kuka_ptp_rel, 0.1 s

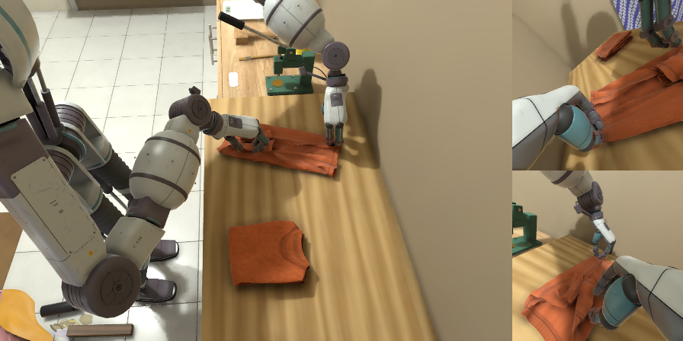R joints 25 32 -63 124 -8 -78 75, 462 25 54, 13 17 -98, 99 -3 13, 28, tips 21 34 153, 30 82 154, 6 82 155. L joints 76 30 -99 66 123 -43 -81, 733 64 23, 11 -5 -99, 4 100 -5, 2, tips 21 -47 153, 30 -69 154, 6 -69 154. Torso joints 568. Base. Camera 438 -731 922, 4 60 -80, 100 -7 0

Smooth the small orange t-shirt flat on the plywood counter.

R: PTP_REL {A1 -0.62, A2 -0.78, A3 0.12, A4 -0.61, A5 -1.02, A6 -0.92, A7 0.97}
R: GRIP(27.6)
L: GRIP(2.5)
